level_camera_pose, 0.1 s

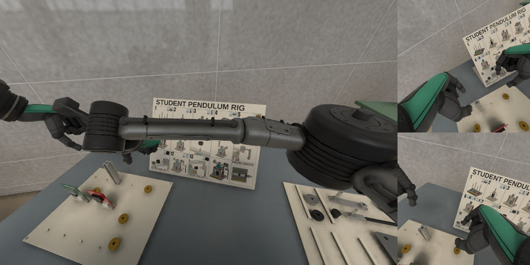R -197 277 290, -39 91 11, 28 1 96, 21, tips 15 22 125, 15 72 126, 6 44 74, -10 41 66, -21 39 60. L -337 233 304, 25 96 -7, -27 0 -96, 19, tips 15 -23 124, 15 -71 125, 6 -43 74, -10 -40 66, -22 -39 59. Base. Head 6 21. Camera 1209, -1 57 82, 100 2 0
R451569322461591511528501596021t500500500i500500500m500500500r500500500l500500500 L416558326525596493473500404019t500500500i500500500m500500500r500500500l500500500 B500500500 E500500

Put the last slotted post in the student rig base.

R451569322461591511528501596022 Li500501500r500500499l501500500 B508544513
